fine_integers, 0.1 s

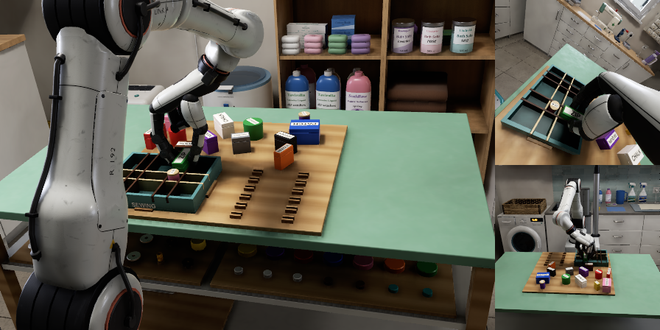R 576 78 65, -6 2 -100, 6 100 2, 22, tips 21 42 176, 34 84 178, 9 86 177, -14 61 80, -31 59 72. Base. Camera -332 -343 559, 84 26 -47, 25 -97 -8
57584,7774,6453,-963,-30839,-265,2159,2076,4207,17636,3382,8436,17774,890,8557,17723,-1413,6082,7983,-3100,5923,7221,0,0,0

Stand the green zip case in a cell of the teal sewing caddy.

57588,7709,6759,-965,-30820,-238,2411,2076,4107,17636,3397,8574,17772,894,8724,17735,-1454,6044,7996,-3031,5880,7268,-11,-6,-1
